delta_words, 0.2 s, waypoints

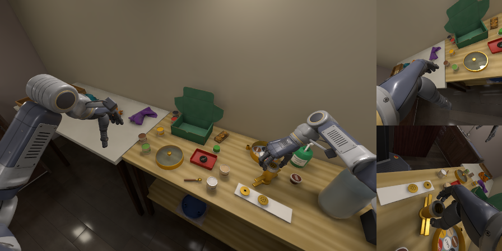R 349 548 410, 0 100 0, -100 0 -9, 57, tips 15 11 124, 24 83 125, 6 82 125, -10 40 66, -21 39 59. L -264 372 422, 0 100 0, -9 0 -100, 96, tips 15 12 123, 21 -106 124, 4 -106 125, -13 -107 122, -28 -104 102. Base. Camera 1387, 0 63 78, 100 0 0

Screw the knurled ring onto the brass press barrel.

R right 1 near 1 tipaway 0 open 1t500500500i501500500m500500500r500500500l500500500 L up 1 near 2 tipaway 0 B500500500
